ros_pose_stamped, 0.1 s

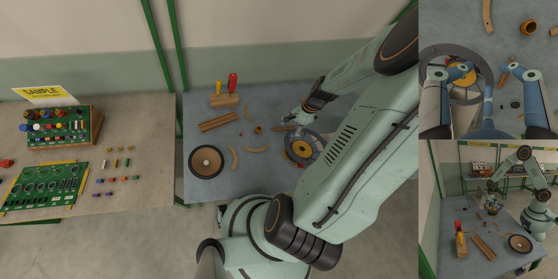R 380 -247 157, -1 -1 -100, 96 -29 -1, 54, tips 0 -39 147, 28 16 147, -30 18 147. Base. Camera 34 203 751, 48 -5 -87, -10 -99 0
pose: {position: {x: 0.3803, y: -0.2472, z: 0.1574}, orientation: {x: -0.802, y: -0.598, z: 0.007, w: 0.002}}
gripper: {position: 0.0545}
thumb: {thumb_x: 0.0000, thumb_y: -0.0387, thumb_z: 0.1467}
index: {index_x: 0.0275, index_y: 0.0160, index_z: 0.1466}
middle: {middle_x: -0.0305, middle_y: 0.0176, middle_z: 0.1466}
base: {forward: 0.0000, left: 0.0000, turn_left: 0.000}

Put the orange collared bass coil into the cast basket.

pose: {position: {x: 0.4153, y: -0.2105, z: 0.1494}, orientation: {x: -0.801, y: -0.599, z: 0.004, w: 0.001}}
gripper: {position: 0.0466}
thumb: {thumb_x: 0.0000, thumb_y: -0.0337, thumb_z: 0.1467}
index: {index_x: 0.0259, index_y: 0.0145, index_z: 0.1464}
middle: {middle_x: -0.0265, middle_y: 0.0146, middle_z: 0.1466}
base: {forward: 0.0000, left: -0.0001, turn_left: 0.000}
